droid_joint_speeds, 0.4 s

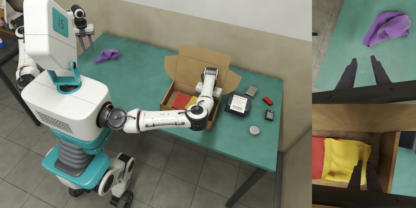R joints 113 70 -119 80 -87 86 -167, 461 -536 38, -1 -10 -100, -10 -99 10, 13. L joints 109 43 -100 76 103 -97 -114, 539 299 137, 0 0 -100, 57 -82 0, 40. Torso joints 258. Base. Camera -360 -579 1018, 58 25 -77, 40 -91 1

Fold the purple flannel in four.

[0.00, 0.00, 0.01, -0.05, -0.03, 0.03, -0.02, 0.88, 0.00, 0.00, 0.00, 0.00, 0.00, 0.00, 0.00, 0.69, 0.000, 0.000, 0.000, 0.000]
